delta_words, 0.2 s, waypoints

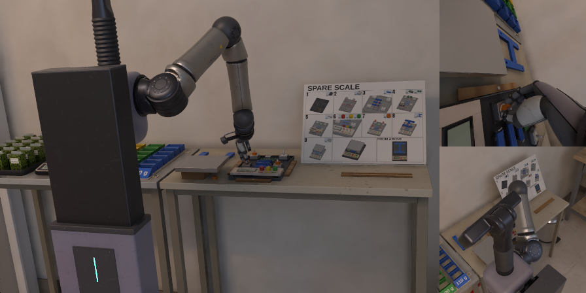R 52 513 1755, 19 98 4, -21 0 98, 11, tips 14 27 104, 20 50 105, 5 52 105, -8 37 47. Base. Camera 550, -2 25 97, 100 8 0

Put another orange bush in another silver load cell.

R down 1 away 1 tipaway 0 close 11t500502500i500499500m500499500r500500500 B500500500
